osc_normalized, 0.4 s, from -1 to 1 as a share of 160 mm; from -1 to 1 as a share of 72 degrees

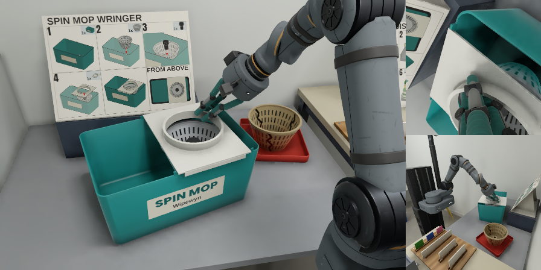R 547 334 212, 33 55 -77, 6 -83 -56, 14. Camera -190 466 691, 79 -14 -59, -16 -99 2

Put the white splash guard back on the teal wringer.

[0.001, -0.003, 0.010, -0.003, 0.000, 0.000, 0.50]
